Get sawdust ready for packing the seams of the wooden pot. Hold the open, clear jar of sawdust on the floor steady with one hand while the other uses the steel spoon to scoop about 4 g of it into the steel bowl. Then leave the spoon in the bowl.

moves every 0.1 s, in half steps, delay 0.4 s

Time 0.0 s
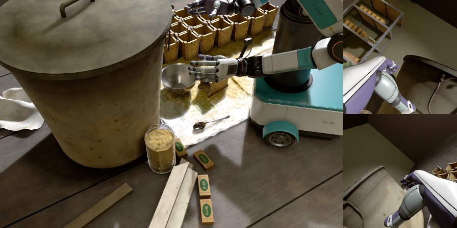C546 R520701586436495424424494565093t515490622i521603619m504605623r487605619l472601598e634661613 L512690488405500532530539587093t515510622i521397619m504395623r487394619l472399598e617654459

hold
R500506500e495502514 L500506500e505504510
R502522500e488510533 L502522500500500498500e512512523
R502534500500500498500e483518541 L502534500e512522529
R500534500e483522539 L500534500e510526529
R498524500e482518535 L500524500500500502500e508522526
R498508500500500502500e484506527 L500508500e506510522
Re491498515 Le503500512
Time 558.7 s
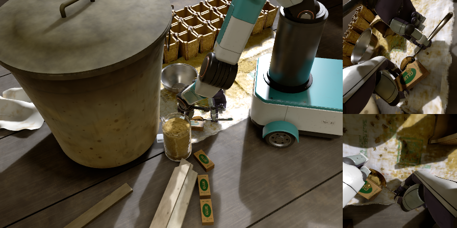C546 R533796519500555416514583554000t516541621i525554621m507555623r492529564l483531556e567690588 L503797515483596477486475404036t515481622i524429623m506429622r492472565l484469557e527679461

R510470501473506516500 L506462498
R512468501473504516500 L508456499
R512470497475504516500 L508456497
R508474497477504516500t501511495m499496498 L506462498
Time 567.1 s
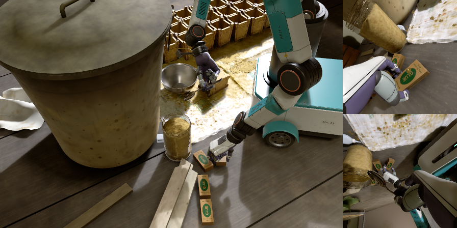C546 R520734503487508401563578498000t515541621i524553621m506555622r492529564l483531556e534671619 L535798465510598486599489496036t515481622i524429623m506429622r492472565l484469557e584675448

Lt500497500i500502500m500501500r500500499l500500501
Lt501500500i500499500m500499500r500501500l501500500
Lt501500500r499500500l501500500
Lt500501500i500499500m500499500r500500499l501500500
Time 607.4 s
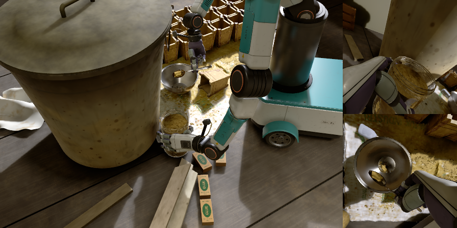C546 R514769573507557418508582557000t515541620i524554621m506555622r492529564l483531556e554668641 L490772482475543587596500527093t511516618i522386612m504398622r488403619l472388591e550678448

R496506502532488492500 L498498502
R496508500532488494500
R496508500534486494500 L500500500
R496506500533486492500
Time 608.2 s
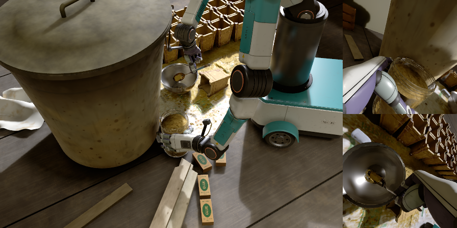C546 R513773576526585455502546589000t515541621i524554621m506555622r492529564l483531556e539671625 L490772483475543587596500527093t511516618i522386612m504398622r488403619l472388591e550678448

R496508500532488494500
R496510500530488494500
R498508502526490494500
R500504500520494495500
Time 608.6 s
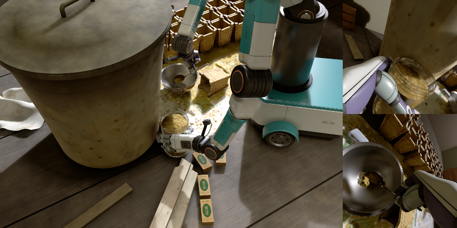C546 R512776577536592484493520598000t515541621i524554621m506555622r492529564l483531556e532673611 L490772482475543587596500527093t511516619i522386612m504398622r488403619l472388591e550678448

R498502500514496497500
L500498500
R500500500
hold
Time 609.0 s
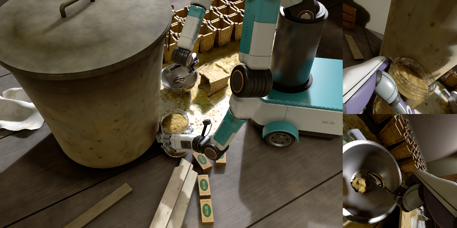C546 R511778578541591508485498599000t515541621i524553621m506555622r492529564l483531556e531676595 L490772482475543587596500527093t511516619i522386612m504398622r488403619l472388591e550678448

Rt502510496
hold
hold
hold
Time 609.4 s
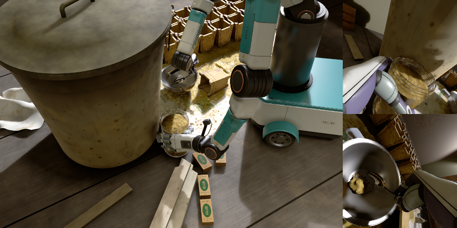C546 R511778579542589514483492598000t515541621i524553621m506555622r492529564l483531556e531676589 L490772483475543587596500527093t511516619i522386612m504398622r488403619l472388591e550678448

R502494500494502502500
R504488498486508505500
R506482496476512506500
R506478494471514508500
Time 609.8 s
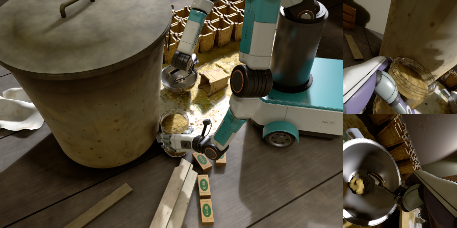C546 R511778579542590514483493598000t515541621i524553621m506555622r492529564l483531556e531676589 L490772483475543587596500527093t511516618i522386612m504398623r488403619l472388591e550678448

R506476496469516508500e506484586
R508476495469516508500e510482580
R508474493469518508500
R508474493469518508500
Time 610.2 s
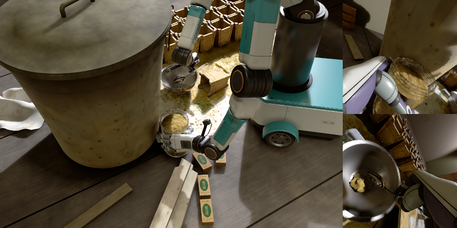C546 R512776578540592503488502599000t515541621i524553621m506555622r492529564l483531556e531675599 L490772483475543587596500527093t511516618i522386612m504398623r488403619l472388591e550678448

R510476493467516508500
R507476489467516508500
R507474479468518504500
R506472466468520502500
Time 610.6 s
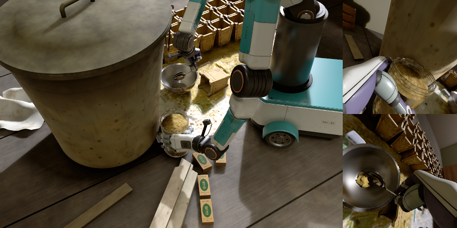C546 R513771576532592476500525597000t515541621i524553621m506555622r492529564l483531556e534672617 L490772483475543587596500527093t511516618i522386612m504398623r488403619l472388591e550678448

R502470450470522500500e517498519
R499466436470522498500e511502507
R501464426470522496500t502510496m499497499e510508497
R500464422472522496500e512512493
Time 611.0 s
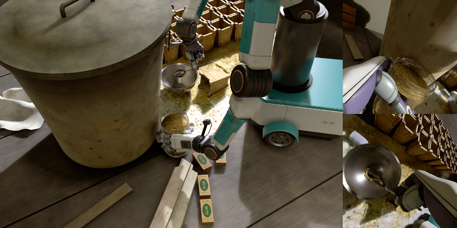C546 R514766573524586454508545589000t515541621i524553621m506555622r492529564l483531556e541669630 L490772483475543587596500527093t511516618i522386612m504398623r488403619l472388591e550678448

R498462420472522496500e511514489
R500464422470522496500e513514487
R498464420470522496500
R498464420471522494500
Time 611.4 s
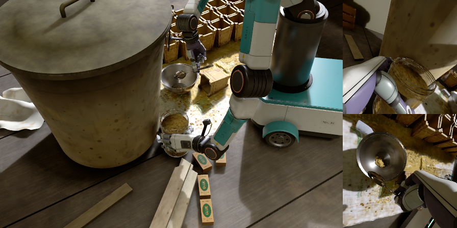C546 R515757557513570430524566571000t515541621i524553621m506555622r492529564l483531556e544670632 L490772483475543587596500527093t511516618i522386612m504398623r488403619l472388591e550678447

R498466422471524494500
R498468420471524494500
R494468422473524492500e512520469
R493470424475526490500e510520467
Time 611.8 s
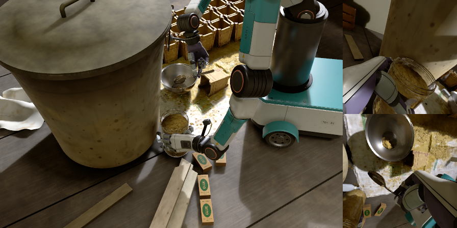C546 R514749539502553415536579550000t515541621i524553621m505555622r492529564l483531556e547673629 L490772483475543587596500527093t511516618i522386612m504398623r488403619l472388591e550678448

R491474426477526488500
R491476428477526486500
R487476431479526485500
R485478433481526483500
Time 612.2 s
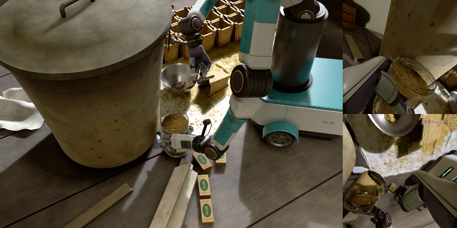C546 R512741521488534407548584525000t515541621i524553621m505555622r492529564l483531556e550678622 L490772483475543587596500527093t511516618i522386612m504398623r488403619l472388591e550678448

R483482435483526481500
R484484437485526481500
R484482439485526481500e532520436 L500500500
R482482441485526479500e554524418 L500500502
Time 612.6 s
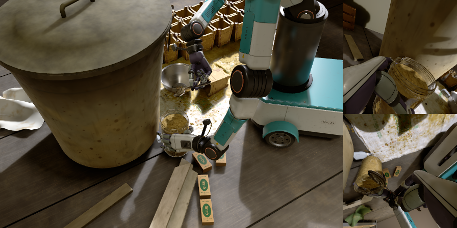C546 R509735505472520406559580499000t515541621i524553621m505555622r492529564l483531556e553683613 L490772483475543587596500527093t511516618i522386612m504398623r488403619l472388591e550678447

R482486447487526481500e562520409
R485488453489522483500e554512414
R489490465491516489500e538504435
R494494476493510492500e521500460
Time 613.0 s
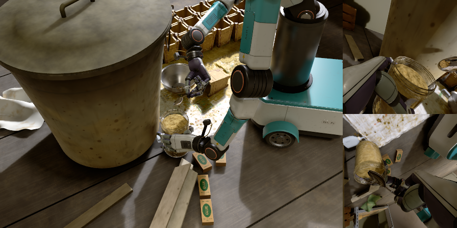C546 R505731491456513411568569477000t515541621i524553621m505555622r492529564l483531556e558687600 L490772482475543587596500527093t511516618i522386612m504398623r488403619l472388591e550678447

R499496486e511500479
R502498494500502498500e504500494
R500498500
L500498500
